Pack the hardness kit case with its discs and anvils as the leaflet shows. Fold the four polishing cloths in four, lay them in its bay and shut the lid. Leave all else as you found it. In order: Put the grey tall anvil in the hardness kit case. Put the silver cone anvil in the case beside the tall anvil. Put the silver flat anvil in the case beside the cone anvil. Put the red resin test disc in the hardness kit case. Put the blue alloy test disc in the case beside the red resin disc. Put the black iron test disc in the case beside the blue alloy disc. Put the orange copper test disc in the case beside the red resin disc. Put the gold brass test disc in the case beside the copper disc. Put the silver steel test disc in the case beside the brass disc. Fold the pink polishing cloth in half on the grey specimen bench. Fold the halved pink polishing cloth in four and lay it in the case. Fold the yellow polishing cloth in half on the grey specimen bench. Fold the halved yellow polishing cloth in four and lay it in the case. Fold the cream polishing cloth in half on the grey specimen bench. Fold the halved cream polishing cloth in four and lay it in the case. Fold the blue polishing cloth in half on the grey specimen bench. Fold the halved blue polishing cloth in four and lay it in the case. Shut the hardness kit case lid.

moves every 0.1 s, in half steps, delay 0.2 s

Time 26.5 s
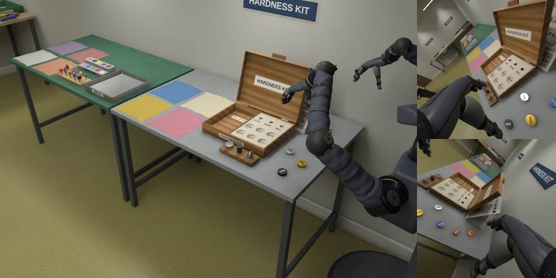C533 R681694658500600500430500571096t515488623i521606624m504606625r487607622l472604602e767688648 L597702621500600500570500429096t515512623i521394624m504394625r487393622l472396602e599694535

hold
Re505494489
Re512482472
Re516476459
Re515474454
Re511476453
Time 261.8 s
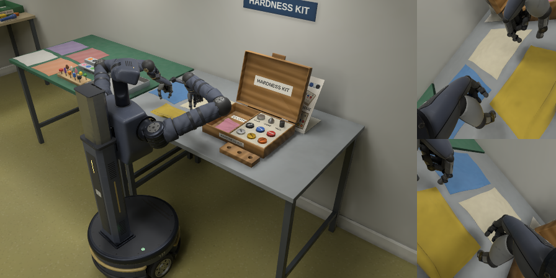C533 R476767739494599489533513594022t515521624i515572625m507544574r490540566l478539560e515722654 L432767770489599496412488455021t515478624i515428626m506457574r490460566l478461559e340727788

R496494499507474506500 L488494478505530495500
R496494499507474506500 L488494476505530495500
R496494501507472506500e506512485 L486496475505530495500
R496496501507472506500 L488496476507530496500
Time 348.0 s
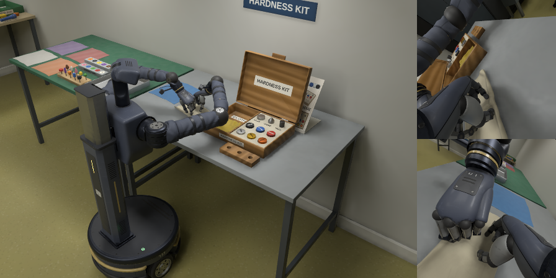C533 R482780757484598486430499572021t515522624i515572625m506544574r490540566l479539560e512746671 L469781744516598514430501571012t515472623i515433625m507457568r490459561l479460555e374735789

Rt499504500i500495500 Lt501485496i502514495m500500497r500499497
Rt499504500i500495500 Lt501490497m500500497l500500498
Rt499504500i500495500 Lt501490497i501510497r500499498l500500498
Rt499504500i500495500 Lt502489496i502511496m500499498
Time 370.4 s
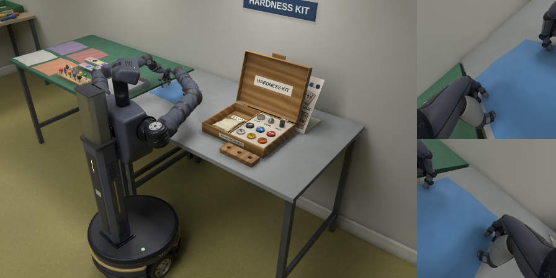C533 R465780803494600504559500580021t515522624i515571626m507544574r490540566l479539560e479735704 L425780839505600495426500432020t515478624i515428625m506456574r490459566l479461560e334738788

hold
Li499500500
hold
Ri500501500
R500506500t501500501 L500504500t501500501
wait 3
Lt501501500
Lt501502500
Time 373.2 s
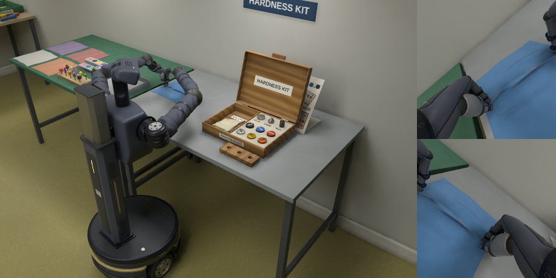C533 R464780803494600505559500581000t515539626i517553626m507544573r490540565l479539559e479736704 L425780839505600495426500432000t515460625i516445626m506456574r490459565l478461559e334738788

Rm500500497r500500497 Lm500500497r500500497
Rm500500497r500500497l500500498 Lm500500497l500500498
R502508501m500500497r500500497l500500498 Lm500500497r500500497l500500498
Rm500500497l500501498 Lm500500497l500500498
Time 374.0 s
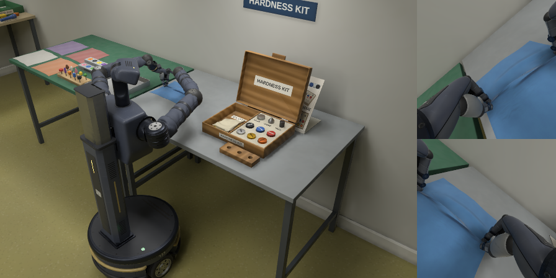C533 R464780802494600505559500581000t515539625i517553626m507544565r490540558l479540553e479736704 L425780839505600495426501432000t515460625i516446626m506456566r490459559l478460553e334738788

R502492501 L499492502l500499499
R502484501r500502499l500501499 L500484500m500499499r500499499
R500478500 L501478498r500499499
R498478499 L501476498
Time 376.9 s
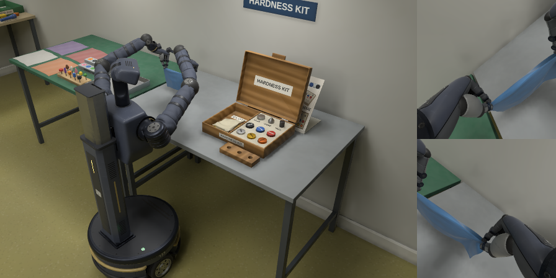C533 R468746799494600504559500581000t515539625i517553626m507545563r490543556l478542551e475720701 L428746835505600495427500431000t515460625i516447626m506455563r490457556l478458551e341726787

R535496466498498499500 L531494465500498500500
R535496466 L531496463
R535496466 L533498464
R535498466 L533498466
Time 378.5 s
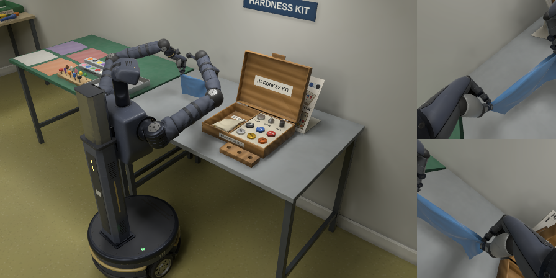C533 R499744770494600504557500582000t515539625i517553626m507545563r490543556l478542551e506721674 L458744805505600495429500429000t515460625i516447626m506455563r490457556l478458551e359717786

R529502473e515500469 L527502472
R523502479 L521502479
R515500485 L513502485
R506500493 L506500493
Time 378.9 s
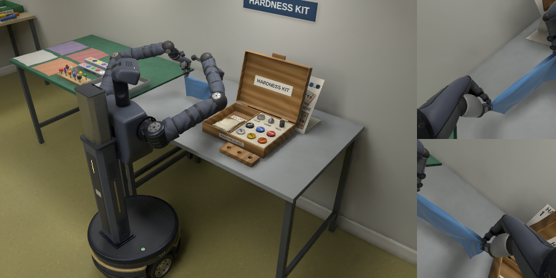C533 R506745764494600504557500582000t515539625i517553626m507545563r490543556l478542551e510723667 L464745798505600495429500429000t515460625i516447626m506455563r490457556l478458551e365716785

hold
hold
hold
hold
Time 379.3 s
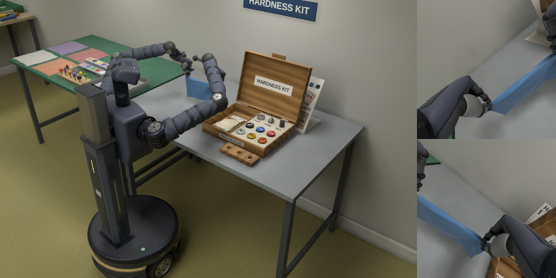C533 R507745763494600504557501582000t515539625i517553626m507545563r490543556l478542551e511723665 L466745797505600495429500429000t515460625i516447626m506455563r490457556l478458551e367716785

R497502497501498498500 L497504497
R493506494 L493508494
R491512487 L491512489502498499500
R488518484502500499500 L488516484
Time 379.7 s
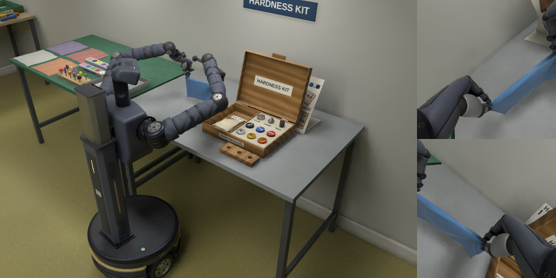C533 R507746762494600504556500583000t515539625i517553626m507545563r490543556l478542551e511723665 L465745797505600495429500429000t515460625i516447626m506455563r490457556l478458551e367716785

R487520482 L485520481502500499500
R485522481502500499500 L483522480e476502504
R483522480502500499500 L483522480501500498500e477500502
R483522479502500499500 L483522480503500497500
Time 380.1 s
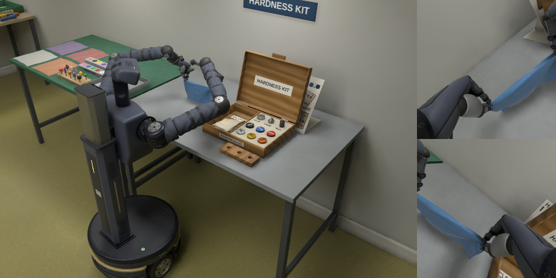C533 R504749759495600505556498583000t515539625i517553626m507545563r490543556l478542551e513725662 L463749793506600497430502429000t515460625i516446626m506455563r490457556l478458551e363717786

R483522479502500499500 L483522480503500497500
R483522480505500497500 L483520479503500497500
R481520480505500497500 L483522480503500497500
R481520478503500497500 L483522479503500497500
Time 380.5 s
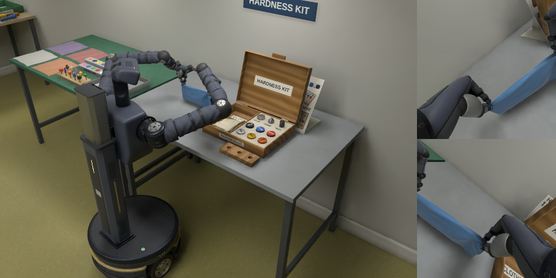C533 R500755754497600508556495582000t515539625i517553626m507545563r490543556l478542551e516728656 L459755788509600499430506429000t515460625i516446626m506455563r490457556l478458551e358718787

R483522479503500497500 L481522478503500497500
R483522479505500497500 L481522480505500497500
R483522479505500497500 L483522480503500497500
R483522479503500497500e505504483 L483522479503500497500
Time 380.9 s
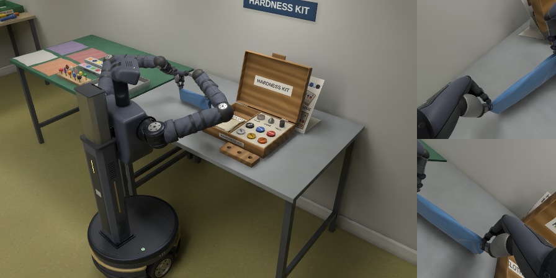C533 R497759750499599511556491582000t515539625i517553626m507545563r490543556l478542551e518730653 L455759784511599501430509429000t515460625i516446626m506455563r490457556l478458551e355720787

R481522480503500497500e504502485 L481522478503500497500
R481520478 L481520480503500497500
R483520479502500499500 L481520478503500497500
R483522479505500497500 L483520479503500497500
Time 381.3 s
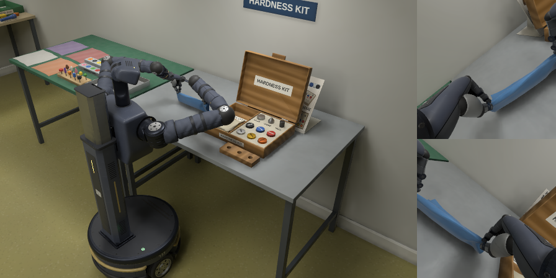C533 R493764745502599515556487582000t515539625i517553626m507545563r490543556l478542551e519732648 L451764779514599504431513429000t515460625i516446626m506455563r490457556l478458551e350722788

R481520478505500497500 L483520479503500497500
R481520478503500497500 L481520478503500497500
R481520478503500497500 L481520478503500497500
R481520478502500499500 L481520480503500497500
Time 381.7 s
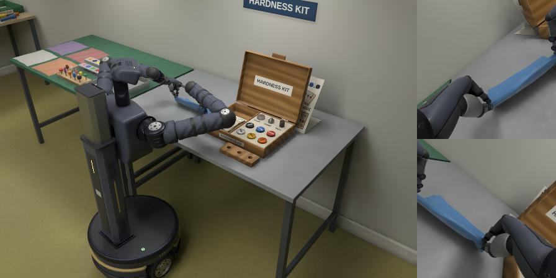C533 R489768741503598518556483581000t515539625i517553626m507545563r490543556l478542551e520734646 L448768775517598507431516429000t515460625i516446626m506455563r490457556l478458551e348724788

R481520478502500499500 L481520478503500497500e490502499
R481520478503500497500 L481520478502500499500
R481520478503500497500 L483518479504500499500
R483520479502500499500e503504490 L483520479505500497500
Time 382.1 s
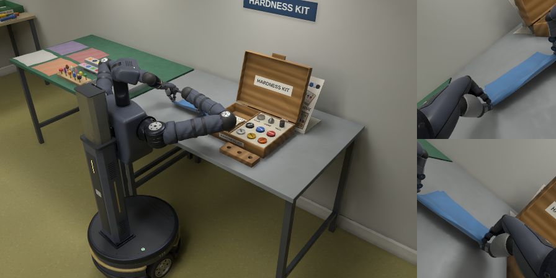C533 R485773736505598520556480581000t515539625i517553626m507545563r490543556l478542551e521736644 L444773771519598509431520430000t515460625i516446626m506455563r490457556l478458551e346726788

R485518481502500499500 L483520480
R484514483504500499500 L484518483501500498500
R487512486502500499500 L487512486501500498500
R493508490 L493508490
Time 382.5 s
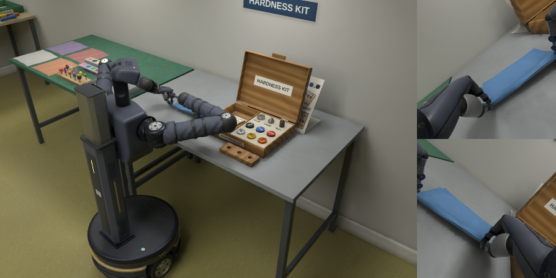C533 R482777732507597522555477580000t515539625i517553626m507545563r490543556l478542551e521737642 L440777766521597511432523431000t515459625i516446626m506455563r490457556l478458551e346727789

hold
hold
R500500500
hold
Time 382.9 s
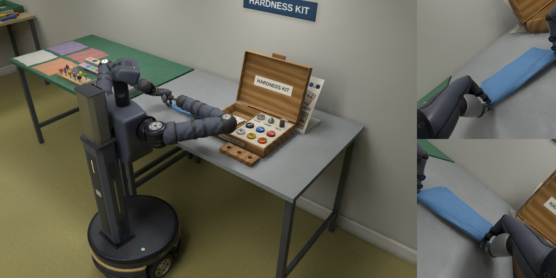C533 R480778730508597523555477580000t515539625i517553626m507545563r490543556l478542551e521739642 L439778765522597512432524431000t515459625i516446626m506455563r490457556l478458551e346728789

Rr499500500 L500500500502500499500
R500500500t502519492i503481492m500500502r499500501l500500501 Lt502481492i503519492m500500502r500500501l500501501
Rt501502497i500500498m500499506r500497503l500499503 L498500499500500500500t501498497i500500498m500501506r500500503
Rt500486499i498517500m500498508r500498505l500499505 Lt499515499i497483500m500502508r500502508l501503505
Rt500483500i498519500m500500506r500498508l501498507 L500498500t498519500i497480500m500500506r500502506l501501505
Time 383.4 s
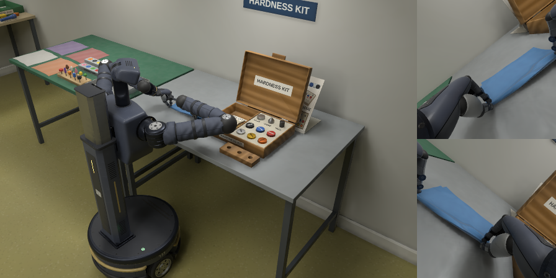C533 R480778730508597523555477580000t515539625i517553626m507545564r490543557l478542551e521739642 L439778765522597513432525431000t517460625i520446626m506455564r490457556l478459551e346728789

Rt500483501i499518500m500501504 Lt499519500i497483499m500500503r500501503l501501504
Rt500492500i500507499m500500502r500500504l501499503 Lt500508500i499494499m500500502r500500502
Rt500498500i500502500m500500502 Li499500500m500500503r500500502l500500502
Rm500500502r500500501l500500501 Li500501500m500500503l500500502
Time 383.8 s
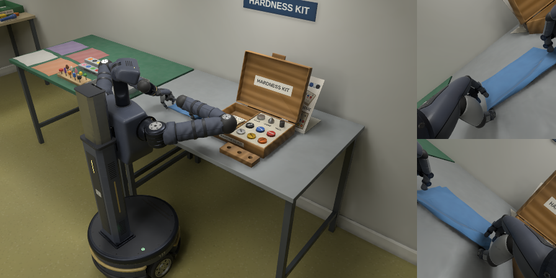C533 R480778730508597523555477580021t515522625i515572625m507544572r490540565l478539559e521739642 L439778765522597512432524431021t515478624i515427625m506456571r490459563l479461557e346728789

R500498500 Lr500500502
L500498500l500500502
R500496500 L500496500
R500496500 L500496500
R500496500 L500496500
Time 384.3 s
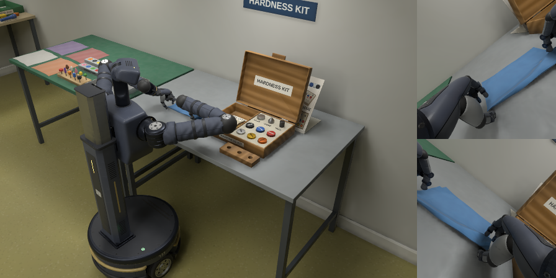C533 R480778730508597523555477580022t515522625i515572626m507544574r490540566l478539560e521739642 L439778765522597512432524431021t515479624i515428625m506456574r490459566l478461559e346728789

R500496500 L500496500
R500496500 L500496500
R500496500 L500496500
R500496500502500499500 L500496500
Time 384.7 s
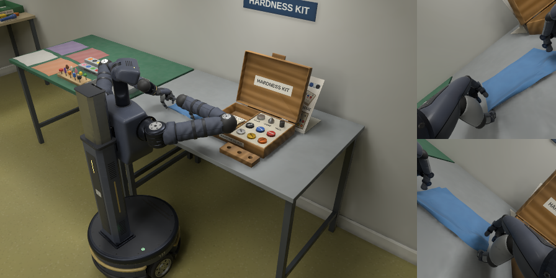C533 R480777730508597523555477580022t515522625i515572626m507544574r490540566l478539560e521738642 L439777765522597512432524431021t515479624i515428625m506456574r490459566l478461560e346728789

hold
R499500498500500500500
hold
R500500500
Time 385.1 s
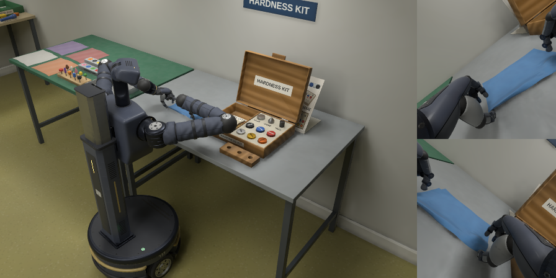C533 R480777730508597524555476580022t515522625i515572626m507544574r490540566l478539560e521738642 L439777765522597512432524431021t515479624i515428625m506456574r490459566l478461560e345728789

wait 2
R501492502498498501500 L500492500499502502500
R503484505495496503500 L501484502498506506500
R506470508493492504500 L503470503495512509500
R511458512490488507500 L505458504494516513500
R512460516490484507500 L505460504497520512500
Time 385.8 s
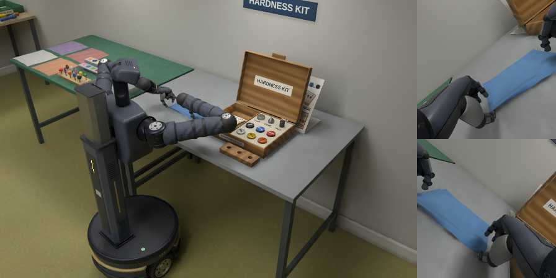C533 R481775731506598521554479582022t515522625i515572626m507544574r490540566l478539560e521736641 L439774765519598511429521433021t515479624i515428625m506456574r490459566l478461560e344726788

R512472518492480506500 L506474500499524510500
R511486520495476505500e499496489 L506486500502526509500e488492497
R510492517497474503500 L506490502505528505500
R510494515497472503500 L504492499505530505500
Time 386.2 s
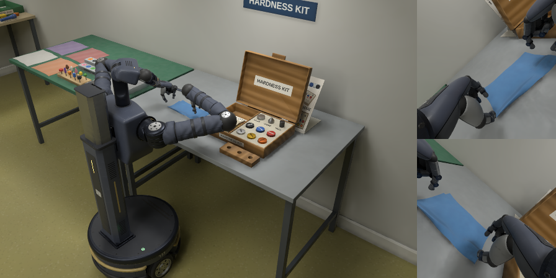C533 R483768734500599515545487588022t515522625i515572626m507544574r490540566l478539560e521734640 L440768765513599506419514443021t515479624i515428625m506456574r490459566l478461560e342724787

R510494515497472503500 L504496499505530505500
R510496517497472503500 L506498500505528505500
R511496520497472503500 L506496500505528505500
R509496519497474503500 L507494498505530505500
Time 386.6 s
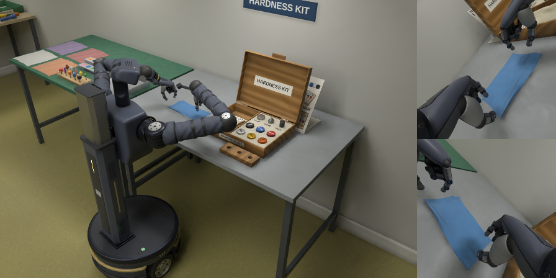C533 R485766737494599512526490596022t515522625i515572626m507544574r490540566l478539560e521735639 L441766765510599507408512462021t515479624i515428625m506456574r490459566l478461560e340724787

R509496519497474503500 L507496498505530504500
R509498519497472503500 L507498498505530504500
R507498519497472503500 L507498498505528505500
R505498520497472503500 L507498496505528505500e508494500
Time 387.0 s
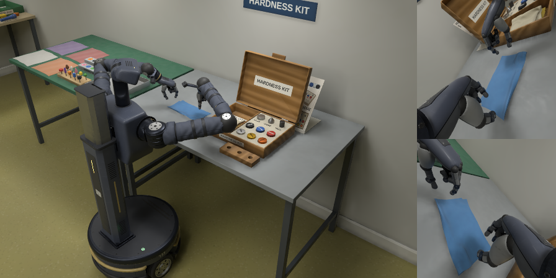C533 R487765742489599507503494600022t515522625i515572626m507544574r490540566l478539560e521737642 L443765765508599509401509487021t515479624i515428625m506456574r490459566l478461560e340725787

R503500520497474503500 L510498493503530505500
R498500520497472503500 L511500491503530505500
R496502522497472503500 L513502489505528504500
R493504523497472503500 L516502486506528500500
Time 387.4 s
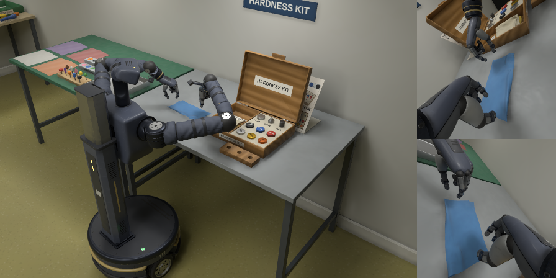C533 R487765746486599502483496598022t515522625i515572626m507544574r490540566l478539560e520740649 L444765764506599511401505509021t515479624i515428625m506456574r490459566l478461560e343725788

R489502524498470501500 L520504483504528499500
R485504525498470501500e487502546 L520506483504528499500
R480508526498470501500 L522506481504528499500
R481508524498470501500 L523506477504528499500
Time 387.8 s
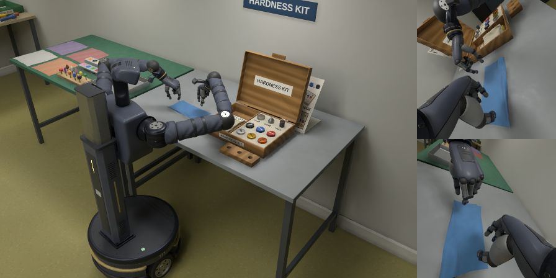C533 R486765750484599497464498593022t515522625i515572626m507544574r490540566l478539560e519741656 L448765761507599513404503528021t515479624i515428625m506456574r490459566l478461560e346726788

R479508523497470503500 L523506477504528499500
R481506524497472503500 L523508479502528499500
R481508522498472501500 L520508481502526499500e529502500
R482510520498472501500 L520510481504526499500
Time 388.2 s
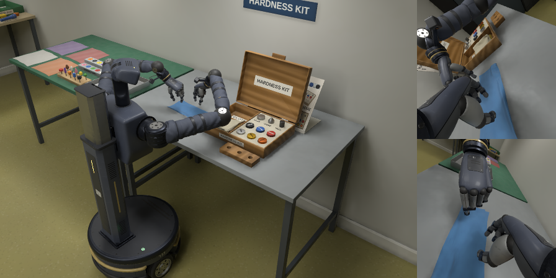C533 R482767755484598491444499583022t515522625i515572626m507544574r490540566l478539560e515743666 L453767757510598515412502548021t515479624i515428625m506456574r490459566l478461560e353727789

R482512520498472501500 L520510481504526499500
R482520520498482501500 L520522481502518501500
R480532519 L520534481
R484532514e494512507 L517534484
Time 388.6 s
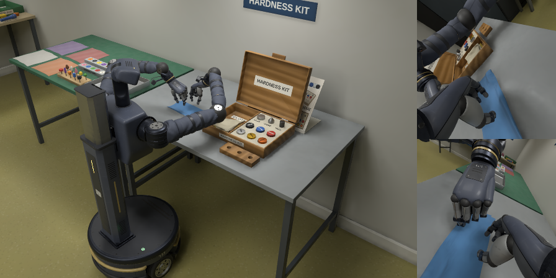C533 R477770760485598485426499567022t515522625i515572626m507544574r490540566l478539560e508745679 L458769752514598515425501566021t515479624i515428625m506456574r490459566l478461560e362729790

R491526508e499508504 L513526489
R495514503e499506504 L506514493
R498506501
hold
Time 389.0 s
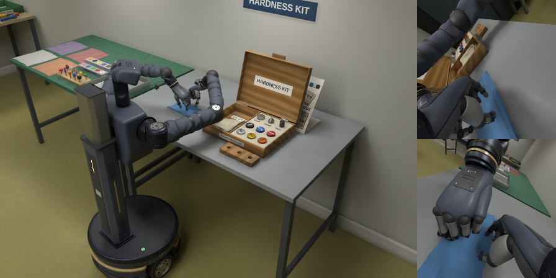C533 R474776763485598484426500567022t515522625i515572626m507544574r490540566l478539560e507747680 L462775749514598515425501567021t515479624i515428625m506456574r490459566l478461560e365730790

R500498500
hold
hold
R500502500 L500502500
R500504500 L500504500
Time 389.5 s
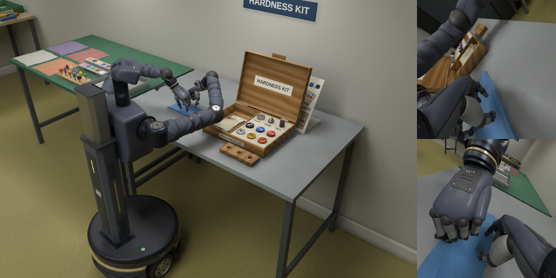C533 R474776763485598484426499567022t515522625i515572626m507544574r490540566l478539560e507747680 L462776749514598515425501566021t515479624i515428625m506456574r490459566l478461560e365730790

R500508500 L500508500
R500510500 L500510500
R500512500 L500512500
R500512500 L500512500
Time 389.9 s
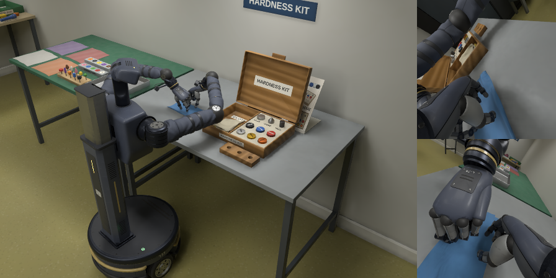C533 R474777763485598485426499567022t515522625i515572626m507544574r490540566l478539560e507748680 L462777749514598515425501566021t515479624i515428625m506456574r490459566l478461560e365731790

R501512498 L500512500
R501510498 L500510500
R500508500 L500508500
R500506500
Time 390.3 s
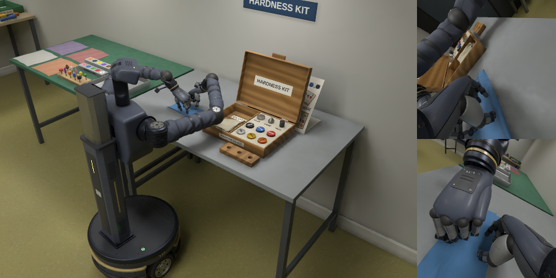C533 R474780763485598484426499567022t515522625i515572626m507544574r490540566l478539560e507749680 L462780749514598515425501566021t515479624i515428625m506456574r490459566l478461560e365732790

L500504500
R500506500500498500500
hold
R500506500500500500500i499499500
hold
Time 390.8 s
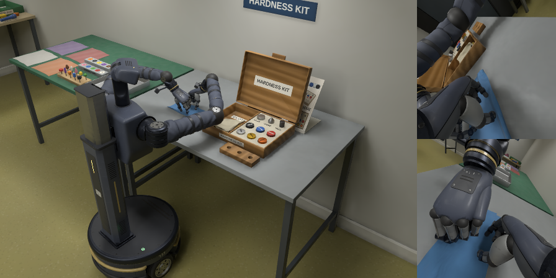C533 R474780763486598485425499566022t515522625i515572626m507544574r490540566l478539560e507750680 L462780749514598515425501566021t515479624i515428625m506456574r490459566l478461560e365733790

Rt500505500i500495500 Lt500496500i500503500
Ri500494500 Lt500495500i500504500
Rt499505500i500493500 Li500504500
Rt499505500i500493500 Lt501495500i500504500
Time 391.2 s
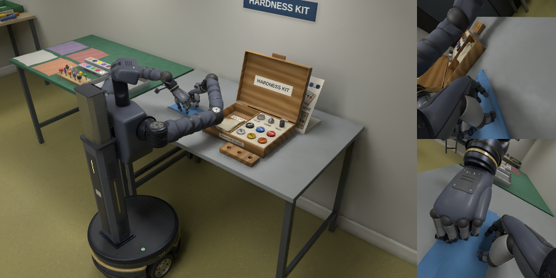C533 R474780763486598485425499566021t515522625i515571626m507544574r490540566l478539560e507750680 L462781749514598515425501566021t515478624i515428625m506456574r490459566l478461560e365733790

Rt499505500i500493500 Lt501495500i500504500
Rt500505500i501493500 L501504502500500500500i500505500
Rt500505500i501493500 Lt500495500i500505500
Rt500506500i501493500 Lt500495500i500505500
